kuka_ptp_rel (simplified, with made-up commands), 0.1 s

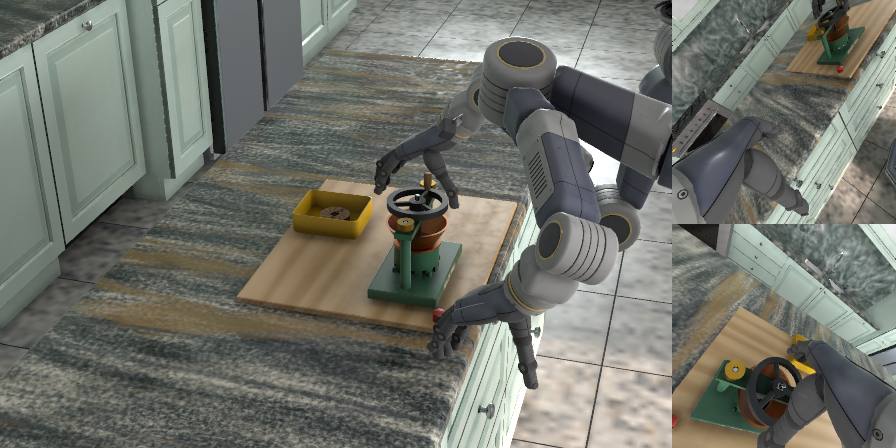R joints -3 23 2 111 -12 -98 16, 499 -222 1048, 1 3 -100, 94 -34 0, 96, tips 15 -22 118, 21 114 119, 4 115 120, -13 116 116, -27 109 99. L joints -21 100 102 122 -66 -101 -135, 369 290 1084, 0 0 -100, -82 57 0, 96, tips 15 12 123, 21 -105 124, 4 -106 125, -13 -107 122, -28 -104 102. Torso joints 697. Base. Camera 384 1392 1865, 14 -87 -47, -99 -14 -3

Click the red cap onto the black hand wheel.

R: PTP_REL {A1 0.03, A2 1.13, A3 -0.03, A4 0.35, A5 -0.09, A6 -1.44, A7 -0.32}
R: SET_little({little_x -0.5, little_y 1.6, little_z -0.7})
